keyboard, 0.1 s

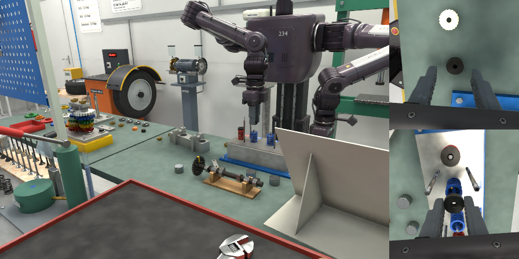R 212 333 1050, 0 100 0, 61 0 79, 25. L 442 454 967, 0 100 0, -61 0 -79, 45. Base. Camera 1360, -2 32 95, 100 5 0

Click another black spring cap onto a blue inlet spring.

R> d1 f4 w1 x25
